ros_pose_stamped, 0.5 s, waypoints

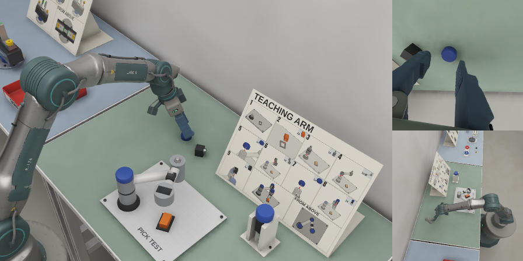R 697 36 48, 31 -14 -94, 42 91 0, 55. Base. Camera -37 -832 1134, 48 53 -70, 74 -67 0
pose: {position: {x: 0.6972, y: 0.0358, z: 0.0477}, orientation: {x: 0.213, y: 0.962, z: -0.036, w: 0.167}}
gripper: {position: 0.0554}
base: {forward: 0.0000, left: 0.0000, turn_left: 0.000}

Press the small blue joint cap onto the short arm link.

pose: {position: {x: 0.7015, y: 0.0319, z: 0.0340}, orientation: {x: 0.214, y: 0.961, z: -0.037, w: 0.171}}
